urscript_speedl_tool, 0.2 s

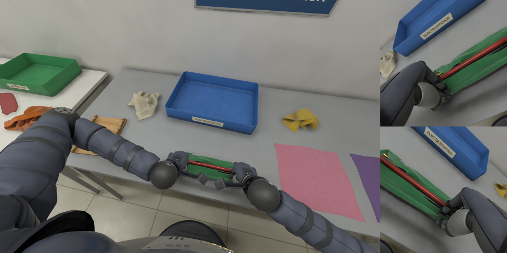R 166 597 201, -7 100 -2, 15 3 99, 0, tips 15 40 123, 21 52 126, 4 50 125, -13 47 122, -28 49 110. L -23 596 241, 6 100 -4, -20 -3 -98, 0, tips 13 -38 125, 20 -49 125, 4 -47 125, -13 -47 122, -28 -49 110. Base. Head 10 52. Camera 642, 0 79 61, 100 0 0

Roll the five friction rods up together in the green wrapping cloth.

speedl(in_tool([0.002, -0.030, 0.021, -0.55, 0.00, -0.04]), a=5) # right
rq_move(255) # right
set_thumb([0.000, 0.000, 0.000]) # right
set_index([0.000, 0.000, 0.000]) # right
set_middle([0.000, 0.000, 0.000]) # right
set_ring([0.000, 0.000, 0.000]) # right
set_little([0.000, 0.000, 0.000]) # right
speedl(in_tool([-0.004, 0.028, 0.020, 0.54, 0.01, 0.04]), a=5) # left
rq_move(255) # left
set_thumb([0.000, 0.000, 0.000]) # left
set_index([0.000, 0.000, 0.000]) # left
set_middle([0.000, 0.000, 0.000]) # left
set_ring([0.000, 0.000, 0.000]) # left
set_little([0.000, 0.000, 0.000]) # left
set_base([0.000, 0.000, 0.00])
set_head([0.00, 0.00])
